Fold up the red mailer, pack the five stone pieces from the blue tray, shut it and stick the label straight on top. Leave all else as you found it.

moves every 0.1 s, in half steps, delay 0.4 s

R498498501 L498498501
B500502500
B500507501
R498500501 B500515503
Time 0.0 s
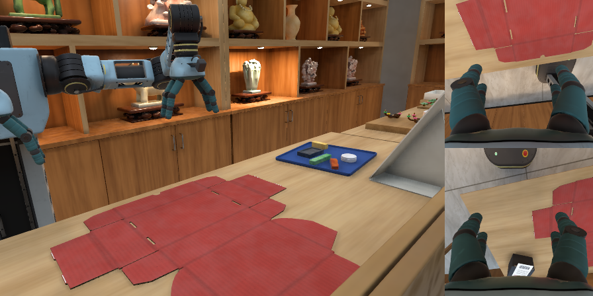C516 R393534378500600500587500550112t519434631i519566631m481566631r481434631e326510359 L475524443500600500413500450112t519566631i519434631m481434631r481566631e447502507

R499500503 L499500503 B500523504
B499531505
B499538506
B499544507
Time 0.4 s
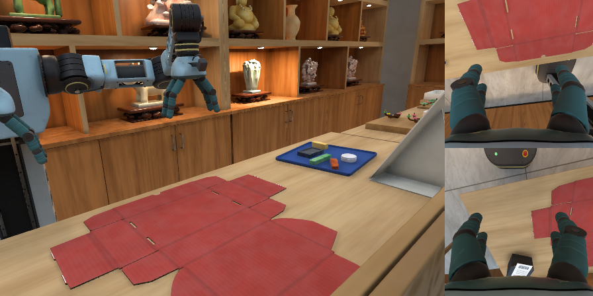C516 R395534379500600500587500550112t519434631i519566631m481566631r481434631e329510360 L477524445500600500413500450112t519566631i519434631m481434631r481566631e450502509

B499549508
B499553509
B499557510
B498560510
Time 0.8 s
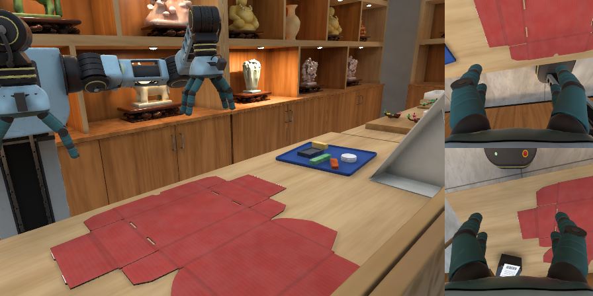C516 R410534389500600500586500551112t519434631i519566631m481566631r481434631e343510368 L490524456500600500414500449112t519566631i519434631m481434631r481566631e462502519

B498562510
B499562510
B499562510
B499561510
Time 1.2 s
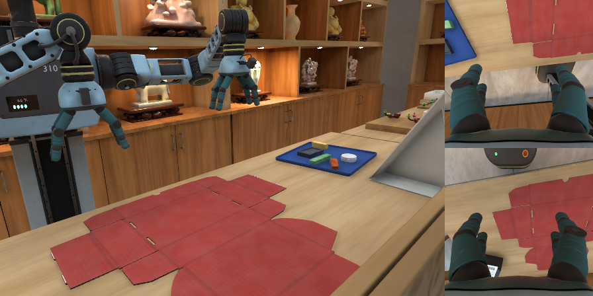C516 R432534403500600500584500554112t519434631i519566631m481566631r481434631e366510381 L511524472500600500416500446112t519566631i519434631m481434631r481566631e480502535

B499559510
B499555510
B498551509
B499546507
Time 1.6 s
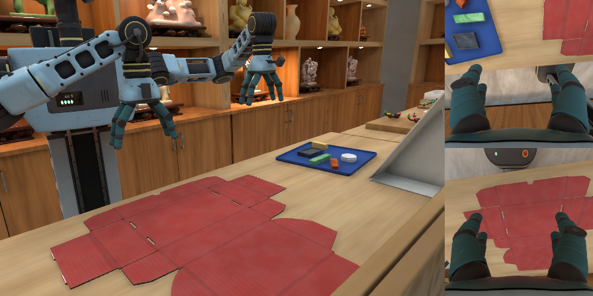C516 R456534420500600500583500556112t519434631i519566631m481566631r481434631e391510395 L533524491500600500417500444112t519566631i519434631m481434631r481566631e500502553

B499540506
B499534506
B499527505
B500519503
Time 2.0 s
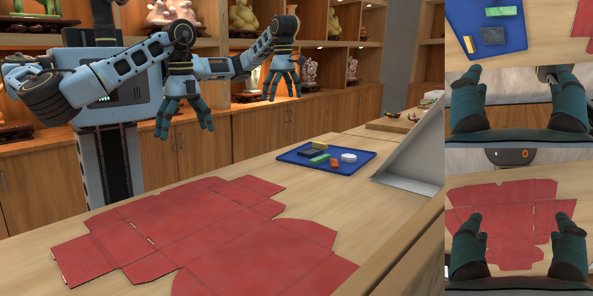C516 R476534435500600500581500558112t519434631i519566631m481566631r481434631e411510408 L551524508500600500419500442112t519566631i519434631m481434631r481566631e517502568

B500511502
hold
hold
hold
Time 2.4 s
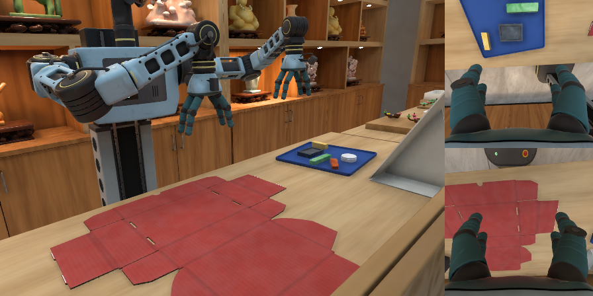C516 R487534443500600500580501559112t519434631i519566631m481566631r481434631e421510415 L560524518500600500420499441112t519566631i519434631m481434631r481566631e525502577

hold
hold
R513512483491492478500t500508500i500492500m500492500r500508500e472490475 L527514486488522472500t500492500i500508500m500508500r500492500
R525524461483484454500t500512500i500488500m500488500r500512500e442482449 L554524469477544444500t500488500i500512500m500512500r500488500e474538526
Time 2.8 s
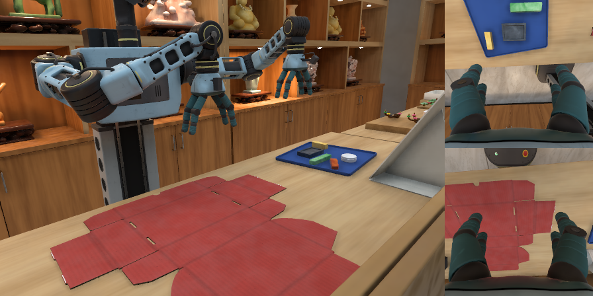C516 R487534443500600500580500560112t519434631i519566631m481566631r481434631e422510416 L560524518500600500420500441112t519566631i519434631m481434631r481566631e526502578

R531532443475478440500t500511500i500489500m500489500r500511500e423492440 L572522457475562422500t500489500i500512500m500512500r500488500e465552534
R531530436471474438500t500511499i500490499m500490499r500510499e420510446 L575510454479566414500t500489500i500511500m500511500r500489500e463562528
R529526433467474440500t500511500i500489500m500489500r500511500e421534460 L572494453487566411500t500489500i500511500m500511500r500489500e463556528
R527522429464472442500t500511500i500489500m500489500r500511500e418542466 L568478453492562408500t500489500i500511500m500511500r500489500
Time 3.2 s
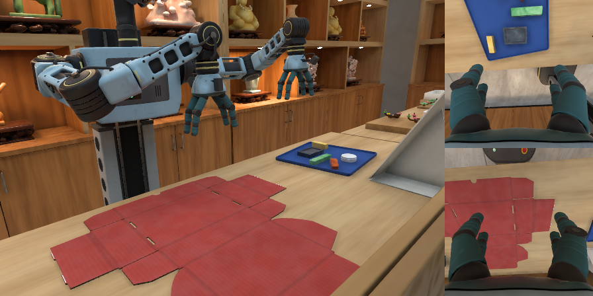C516 R489536442506600497579497561107t519439632i519562632m481562632r481438632e422510416 L563526517507600496416504445107t519561631i519438631m481438631r481562631e526502578

R517518428461472444500t500512500i500488500m500488500r500512500 L556462451496560406500t500489500i500511500m500511500r500489500
R507512428457472446500t500512500i500489500m500489500r500511500 L545448448496558403500t500489500i500511500m500511500r500489500e459548521
R494508430453472451500t500512500i500489500m500489500r500511500 L531436443498558402500t500489500i500511500m500511500r500489500e460552515
R487504433451470455500t500512500i500488500m500488500r500512500 L519428439498556402500t500488500i500511500m500511500r500489500
